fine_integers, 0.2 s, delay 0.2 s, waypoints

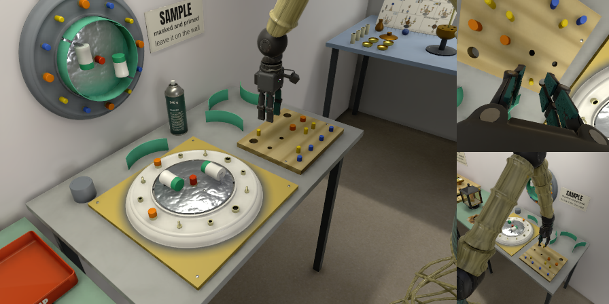R 557 -535 96, 0 1 -100, 43 90 1, 39. Base. Camera 577 494 691, 9 -80 -59, -100 -9 -3
55745,-53526,9649,-6970,-30598,-114,3935,0,0,0

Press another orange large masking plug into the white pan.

51399,-56358,8307,-6788,-30523,-48,3935,-7,1,-5
